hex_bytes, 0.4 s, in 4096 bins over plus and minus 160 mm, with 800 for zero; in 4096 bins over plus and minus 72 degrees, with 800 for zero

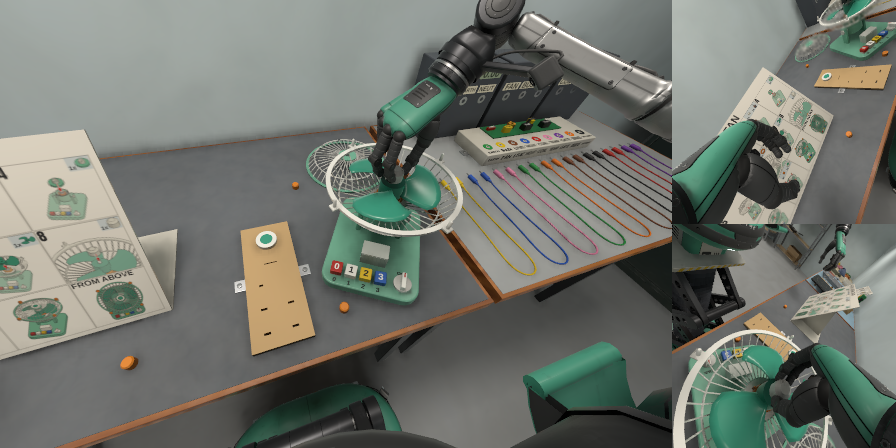R 119 257 333, 0 100 0, -89 0 -46, 19, tips 16 31 124, 24 64 124, 6 67 124, -10 40 61, -21 40 56. L -441 202 18, 0 100 0, -28 0 -96, 39, tips 15 -20 124, 24 -74 125, 6 -74 125, -10 -40 66, -21 -39 59. Base. Camera 447, 4 77 63, 100 -5 0

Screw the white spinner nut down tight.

80380F80280D7FED00EFD7DB6FC88280D88783080F87E83C8028057DA7F88067E0800800800800800800986800800800800800800800800800800800800800800800800800800
